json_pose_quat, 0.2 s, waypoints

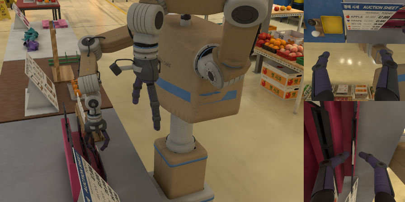R 344 -117 101, -2 0 -100, -100 5 2, 23, tips 0 -21 146, 0 19 146. L 312 354 510, 0 0 -100, 0 -100 0, 126, tips 0 75 146, 0 -74 147. Base. Camera 579 1021 888, -35 -83 -44, -92 39 2
{"right": {"position": [0.344, -0.117, 0.101], "rotation": [0.007, 0.688, -0.726, -0.007], "gripper": 0.023, "thumb": [0.000, -0.021, 0.146], "index": [0.000, 0.019, 0.146]}, "left": {"position": [0.312, 0.354, 0.510], "rotation": [0.000, -1.000, 0.000, 0.001], "gripper": 0.126, "thumb": [0.000, 0.075, 0.146], "index": [0.000, -0.074, 0.147]}, "base": [0.000, 0.000, 0.000]}

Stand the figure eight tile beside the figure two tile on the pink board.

{"right": {"position": [0.340, -0.122, 0.126], "gripper": 0.025, "index": [0.000, 0.020, 0.146]}, "left": {"position": [0.312, 0.355, 0.510], "rotation": [0.001, -1.000, 0.000, 0.001]}}
